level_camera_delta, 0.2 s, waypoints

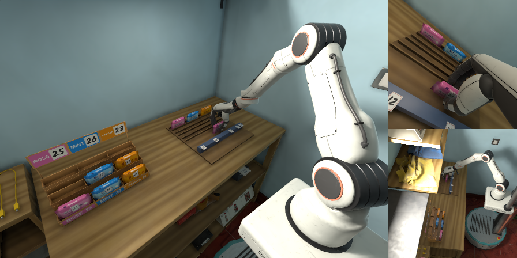R 171 629 908, -5 100 5, -68 -7 73, 29, tips 21 39 177, 34 89 178, 9 90 178, -14 57 94, -31 55 85. Base. Camera 1493, 2 59 81, 100 -4 0

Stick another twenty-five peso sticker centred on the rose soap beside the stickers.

R500511502495500494491t500499500i500490500m500492500r500500499l500501499 B500500500
